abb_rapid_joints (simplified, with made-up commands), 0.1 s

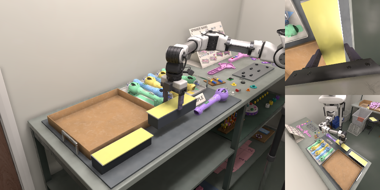R joints 14 94 -86 90 -86 94 -161, 714 288 130, 0 -1 -100, -84 54 0, 75. Torso joints 670. Base. Camera 579 1234 663, 25 -85 -46, -96 -28 0
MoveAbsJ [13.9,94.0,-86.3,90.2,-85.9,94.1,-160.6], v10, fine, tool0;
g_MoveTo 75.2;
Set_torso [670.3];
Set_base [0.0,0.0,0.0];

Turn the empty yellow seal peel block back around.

MoveAbsJ [14.2,91.4,-88.9,90.7,-88.1,91.6,-162.0], v300, fine, tool0;
g_MoveTo 61.8;
